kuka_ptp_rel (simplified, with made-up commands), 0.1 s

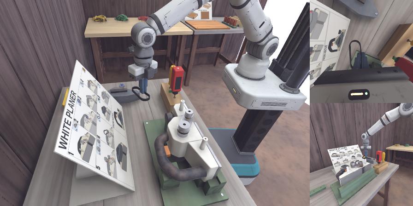R joints -24 44 76 0 59 -109, 649 263 136, 0 1 -100, -73 -68 -1, 1. Torso joints 519. Base. Camera 620 842 537, -3 -78 -63, -100 0 4

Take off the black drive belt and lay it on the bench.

PTP_REL {A1 1.02, A2 1.61, A3 0.39, A4 0.15, A5 -1.89, A6 -6.00}
GRIP(0.3)
